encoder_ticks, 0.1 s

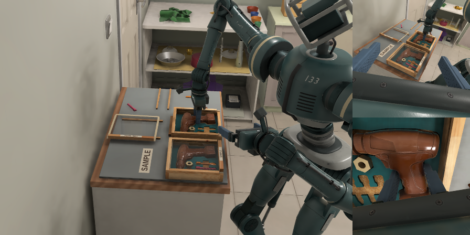R joints 3 114 -58 126 -101 31 51, 209 -459 34, 2 1 -100, -39 -92 -2, 47. L joints 49 40 -26 101 123 -79 126, 433 97 354, -14 -96 -25, -98 17 -10, 110. Torso joints 408. Base. Camera 1155 932 1032, -44 -74 -51, -87 50 3
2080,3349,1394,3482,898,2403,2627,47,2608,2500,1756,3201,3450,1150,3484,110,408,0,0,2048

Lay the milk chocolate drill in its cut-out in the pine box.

2079,3348,1392,3482,893,2402,2631,57,2608,2500,1755,3201,3450,1150,3484,110,408,0,0,2048
